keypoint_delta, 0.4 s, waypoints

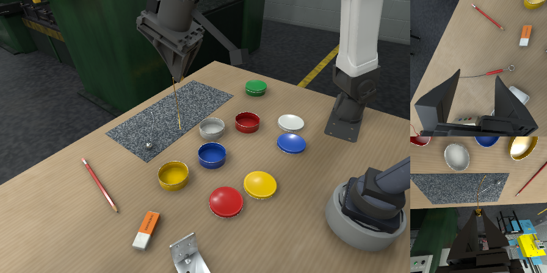R -58 223 435, -39 90 20, -45 1 -89, 14. L -228 243 82, -26 84 48, 88 41 -24, 75. Camera 1230, -3 67 75, 100 4 0

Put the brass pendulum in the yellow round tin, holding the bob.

R512487443471498450500498462
